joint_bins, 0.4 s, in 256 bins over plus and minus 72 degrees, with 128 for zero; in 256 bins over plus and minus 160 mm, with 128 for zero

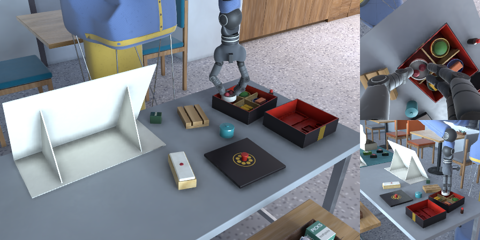R joints 104 27 -111 117 -68 3 136, 657 -42 82, 4 6 -100, 73 68 6, 32, tips 0 -28 177, 15 26 179, -15 26 178. Torso joints 634. Camera 1361 -988 653, -61 60 -52, 70 71 0

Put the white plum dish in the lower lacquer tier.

124 128 127 127 129 124 127 28 128 128 128 128 128 128 128 128 128 128
